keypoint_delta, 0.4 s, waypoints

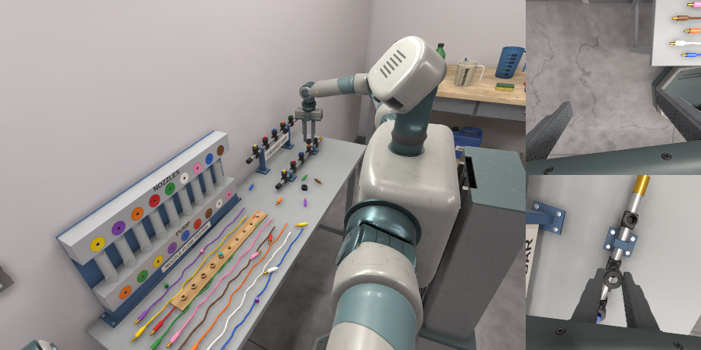R 172 775 1401, 0 100 0, 93 0 -37, 28. L -289 615 141, 0 100 0, 40 0 91, 128. Base. Camera 876, -5 57 82, 100 9 0

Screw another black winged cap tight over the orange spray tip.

R499513499510499497492499505 L500500500 B500500500
